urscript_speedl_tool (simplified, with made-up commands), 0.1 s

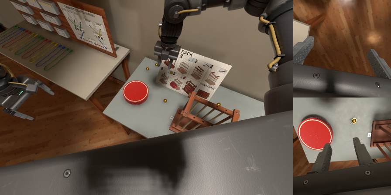R 93 467 451, 0 100 1, 94 0 -35, 45. L -440 441 210, 0 100 0, -33 0 -94, 110. Base. Head -11 61. Camera 1574, 0 88 48, 100 0 0

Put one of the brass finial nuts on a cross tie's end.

right: speedl(in_tool([0.058, 0.225, 0.051, 0.03, 0.03, 0.55]), a=5)
right: rq_move(151)
left: speedl(in_tool([0.000, 0.000, 0.000, 0.00, 0.00, 0.00]), a=5)
left: rq_move(0)
set_base([0.000, 0.000, 0.00])
set_head([0.00, 0.00])
